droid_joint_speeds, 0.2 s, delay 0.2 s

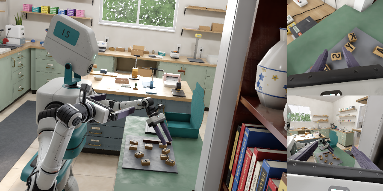R joints 21 59 49 112 -48 88 -8, 330 -317 1330, 47 88 -7, 87 -48 -13, 128. L joints 37 46 -28 105 -120 71 -1, 586 223 946, 55 -37 -75, -56 -83 0, 56. Torso joints 373. Base. Camera 449 -1414 1704, -2 96 -29, 99 5 10

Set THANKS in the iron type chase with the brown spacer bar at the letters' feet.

[0.00, 0.00, 0.00, 0.00, 0.00, 0.00, 0.00, 0.00, -0.13, -0.02, -0.04, -0.07, -0.07, -0.17, -0.06, 0.56, 0.000, 0.000, 0.000, 0.00]
